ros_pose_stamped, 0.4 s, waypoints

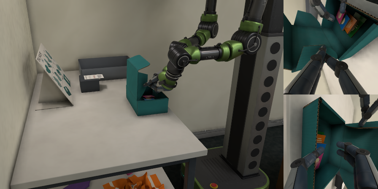R 500 25 897, 78 27 -57, 54 17 82, 31, tips 0 -25 145, 12 23 146, -12 23 146. L 567 133 941, 42 -74 -52, -24 46 -86, 0, tips 0 -19 142, 12 -20 157, -12 -21 158. Base. Camera 932 1227 1375, -26 -89 -38, -96 28 0
right_pose: {position: {x: 0.4998, y: 0.0246, z: 0.8973}, orientation: {x: 0.518, y: 0.718, z: 0.380, w: 0.269}}
right_gripper: {position: 0.0311}
right_thumb: {thumb_x: 0.0000, thumb_y: -0.0254, thumb_z: 0.1455}
right_index: {index_x: 0.0115, index_y: 0.0230, index_z: 0.1463}
right_middle: {middle_x: -0.0115, middle_y: 0.0226, middle_z: 0.1465}
left_pose: {position: {x: 0.5675, y: 0.1327, z: 0.9411}, orientation: {x: -0.216, y: 0.844, z: -0.474, w: 0.129}}
left_gripper: {position: 0.0000}
left_thumb: {thumb_x: 0.0000, thumb_y: -0.0190, thumb_z: 0.1415}
left_index: {index_x: 0.0115, index_y: -0.0202, index_z: 0.1574}
left_middle: {middle_x: -0.0115, middle_y: -0.0208, middle_z: 0.1576}
base: {forward: 0.0000, left: 0.0000, turn_left: 0.000}

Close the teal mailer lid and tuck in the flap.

right_pose: {position: {x: 0.5008, y: 0.0225, z: 0.8913}, orientation: {x: 0.516, y: 0.716, z: 0.382, w: 0.273}}
right_gripper: {position: 0.0618}
right_thumb: {thumb_x: 0.0000, thumb_y: -0.0561, thumb_z: 0.1463}
right_index: {index_x: 0.0115, index_y: 0.0231, index_z: 0.1462}
right_middle: {middle_x: -0.0115, middle_y: 0.0224, middle_z: 0.1463}
left_pose: {position: {x: 0.5408, y: 0.2147, z: 0.9403}, orientation: {x: -0.150, y: 0.874, z: -0.455, w: 0.083}}
left_thumb: {thumb_x: 0.0000, thumb_y: -0.0314, thumb_z: 0.1346}
left_index: {index_x: 0.0115, index_y: -0.0144, index_z: 0.1544}
left_middle: {middle_x: -0.0115, middle_y: -0.0182, middle_z: 0.1568}
